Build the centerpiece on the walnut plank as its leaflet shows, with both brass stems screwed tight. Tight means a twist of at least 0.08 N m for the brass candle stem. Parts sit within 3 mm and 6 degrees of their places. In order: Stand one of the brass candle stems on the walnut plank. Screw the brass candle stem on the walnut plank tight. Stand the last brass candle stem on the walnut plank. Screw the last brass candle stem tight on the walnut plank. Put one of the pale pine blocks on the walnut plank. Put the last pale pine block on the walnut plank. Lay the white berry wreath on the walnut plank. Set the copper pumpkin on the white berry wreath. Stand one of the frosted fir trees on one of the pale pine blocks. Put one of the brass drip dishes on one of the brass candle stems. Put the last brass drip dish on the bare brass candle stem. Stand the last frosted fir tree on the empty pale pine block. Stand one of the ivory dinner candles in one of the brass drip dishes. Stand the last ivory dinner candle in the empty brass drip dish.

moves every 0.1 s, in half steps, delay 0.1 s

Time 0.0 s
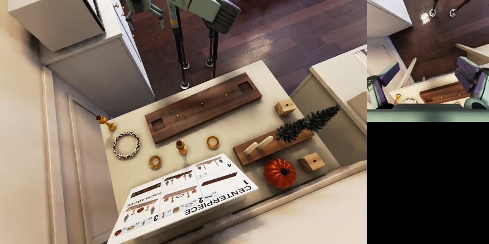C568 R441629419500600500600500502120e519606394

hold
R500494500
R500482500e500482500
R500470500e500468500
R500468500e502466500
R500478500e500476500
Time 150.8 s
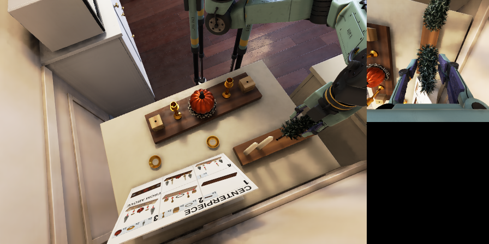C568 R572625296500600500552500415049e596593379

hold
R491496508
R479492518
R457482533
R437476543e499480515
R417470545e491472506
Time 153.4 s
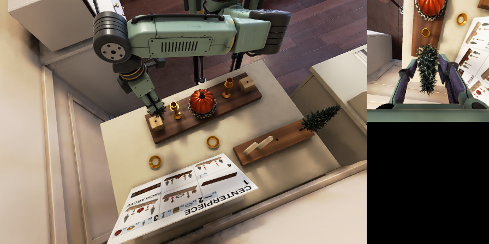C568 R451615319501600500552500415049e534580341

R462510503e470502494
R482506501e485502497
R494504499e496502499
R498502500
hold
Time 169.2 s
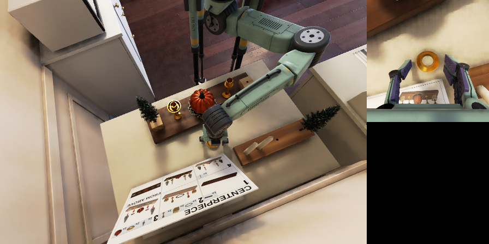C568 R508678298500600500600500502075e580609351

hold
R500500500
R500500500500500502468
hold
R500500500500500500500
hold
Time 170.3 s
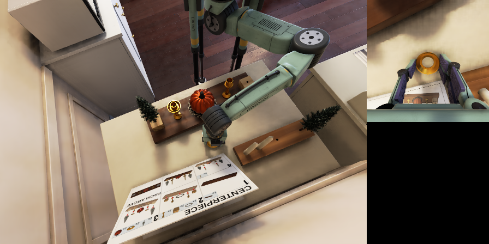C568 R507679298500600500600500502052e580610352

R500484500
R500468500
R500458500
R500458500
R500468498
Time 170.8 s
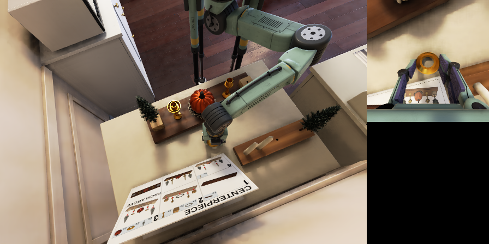C568 R507672298500600499600500502052e580605352

R500484500
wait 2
R500500500
hold
R500498502
R503492507
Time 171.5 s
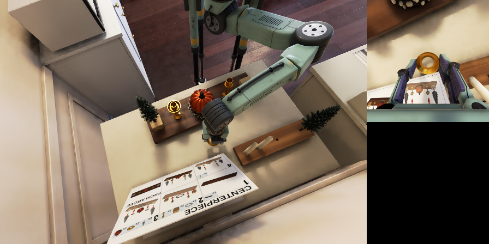C568 R507668298500600500600500502052e580605353

R508482519e511486514
R515466538e522476528
R525448554e531466543
R529438568e537464554
R530432574e536466558
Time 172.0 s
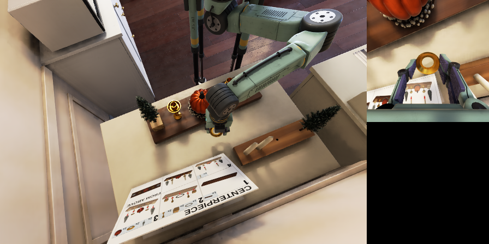C568 R512658309500600499600500502052e586598361

R531428577e537466564
R531428577e532472563
R532428579e531472567
R532432581504500499500e527476568
R531444586e528482570
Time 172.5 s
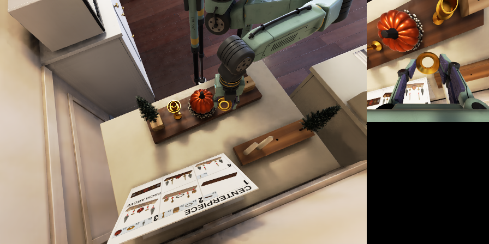C568 R520639330500600499600500502052e595590380

R530460592e530494574
R526482591e530504570
R519504580e528514560
R513514555
R506518533
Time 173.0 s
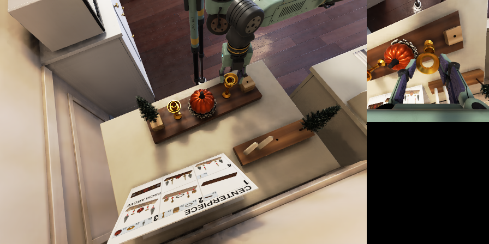C568 R526636351501600499600500502052e602592396

R503514514
R501508506
hold
R500500500
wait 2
R500508500500500502500
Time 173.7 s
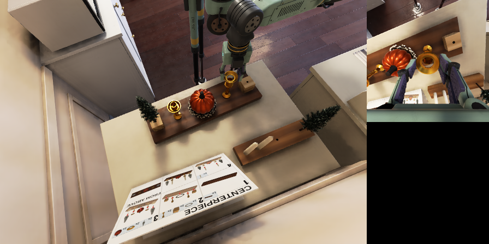C568 R527638353500600500600500502052e603593397

R500516500
R500520500
R500520500
R500522500
R500524500
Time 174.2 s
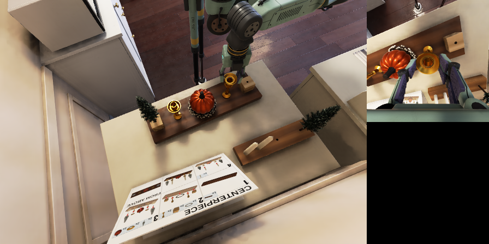C568 R527642353500600501600500502052e604596397

R500526500
R500522500
R500516500
R500508500
hold
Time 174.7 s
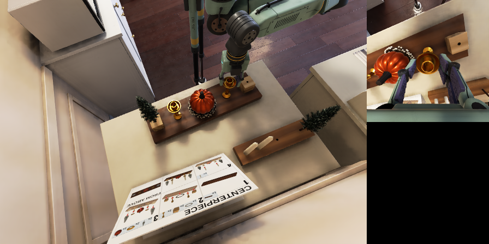C568 R526648353500600501600500502052e605598397

hold
R500502500500500500515
hold
hold
hold
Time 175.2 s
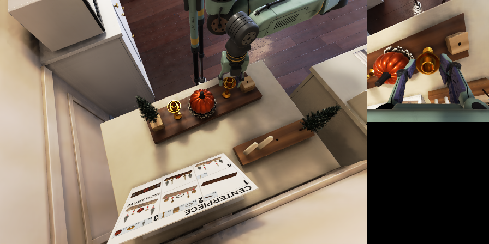C568 R526648353500600500600500502063e605598397

hold
hold
R500492500
R500480500
R502462498e495478507
R506440497
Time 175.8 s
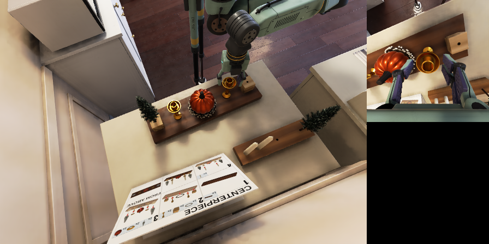C568 R527645353500600500600500502067e604596397

R520422486500500500503
R539418472
R560426460
R572434451e500494512
R580446448e496478521
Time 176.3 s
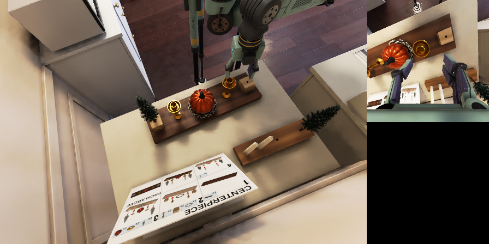C568 R536626346499600500600501502070e604593400

R583452445e492468524
R585456443e492478510
R587458443e495492495
R588462440e495496485
R590464440e494494479
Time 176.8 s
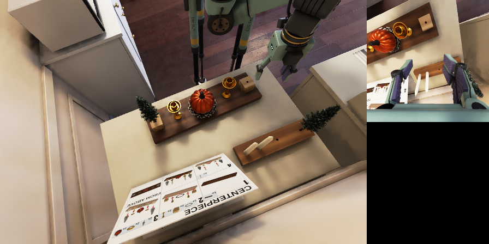C568 R558613332499600501600501502070e602588401

R589470442e493498475
R591476442e491494473
R590490440e488494472
R590504440497498496500e490500469
R586518441e494508467
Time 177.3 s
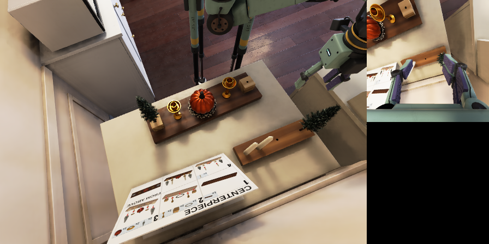C568 R581607317498600501600502502070e600588393

R576528449e496512470
R558532460
R536530475
R518522486
R507514495
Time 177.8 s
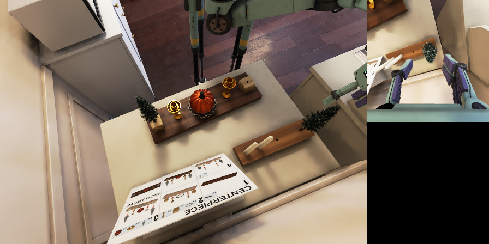C568 R596614306499600500600501503070e599591388

hold
hold
hold
R500516498e502496508
R502532498e503492514
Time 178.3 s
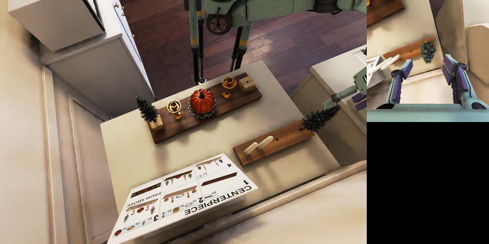C568 R597615306500600500600500503070e600591389

R502554500e509506517
R502568500500502500500e515524515
R500572500
R500564500500500500500
R500546500
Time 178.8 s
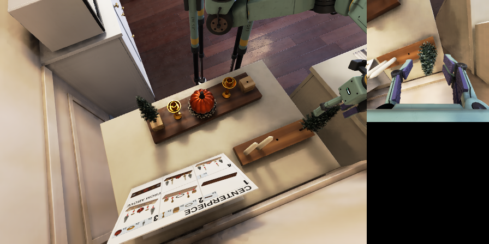C568 R597630306500600500600500502070e603597392

R500532500
R500516500
hold
hold
R500498500500500500460
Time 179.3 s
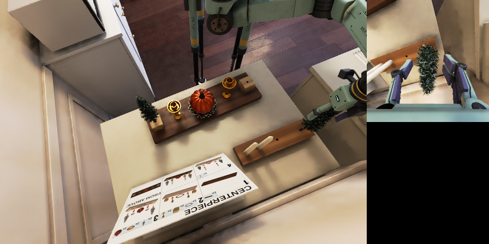C568 R597636306500600500600500502070e604599393

hold
hold
hold
hold
hold
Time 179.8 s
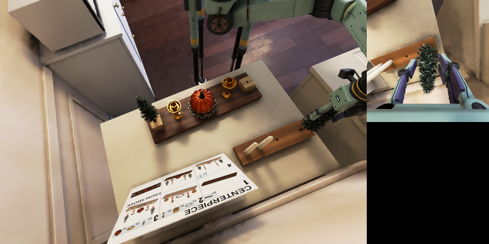C568 R597636306500600500600500502049e604599393

hold
hold
hold
hold
R500490500
R500478500
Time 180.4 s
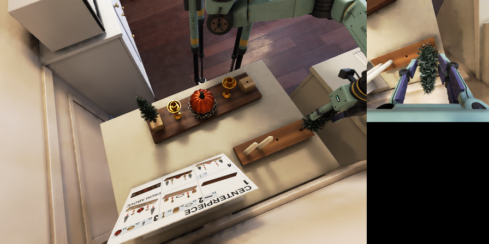C568 R597636306500600500600500502049e604599392

R500464500e491476496
R500454500
R500460500
R500472500
R500486500
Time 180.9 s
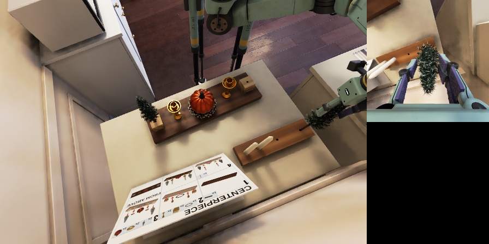C568 R597627306500600500600500502049e602594391

R500494500
hold
hold
R492494510
R482490522
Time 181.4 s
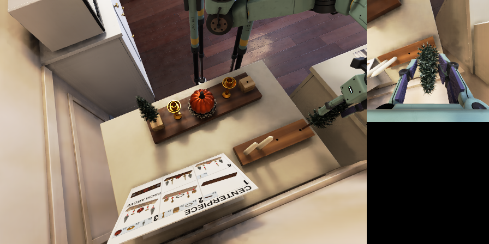C568 R597625306500600500600500502049e602593392

R463480542
R448474559e505480548
R437468573502506500500e505478556
R428468581502510502500e504482554
R426472581502514502500e504488552
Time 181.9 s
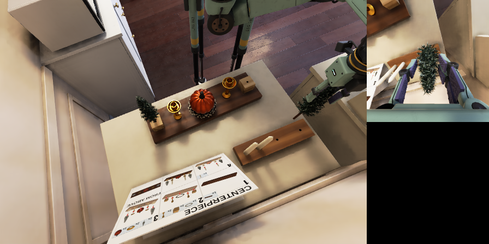C568 R585619320501600499600499500049e603589404

R427476585502516502500e502490553
R427484587502516502500e504496550
R428490589502514502500e504498550
R428496589503514504500e503500548
R430498589503516504500e500502545
